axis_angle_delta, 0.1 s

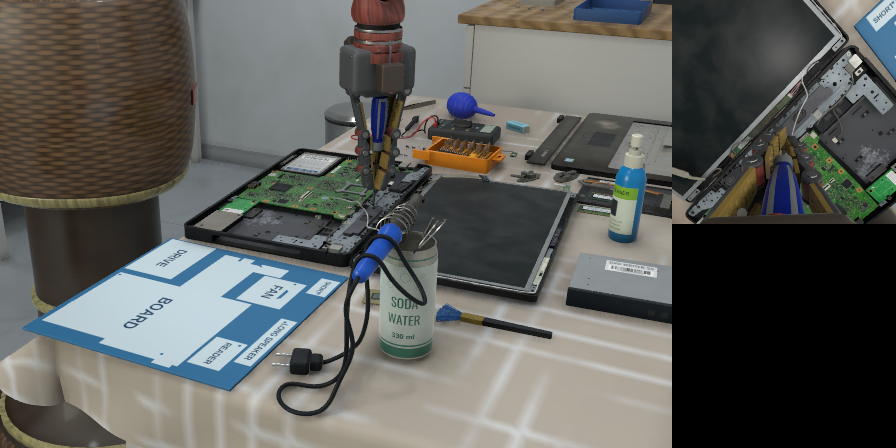R 496 -350 72, 0 0 -100, -92 -38 0, 11. Base. Camera 416 -1443 457, 2 92 -39, 100 -2 1

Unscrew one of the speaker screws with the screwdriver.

position: 0.0 0.0 0.0; rotation: 0.00 0.00 -1.00 28.0; gripper: 0.1
base: 0.0 0.0 0.0
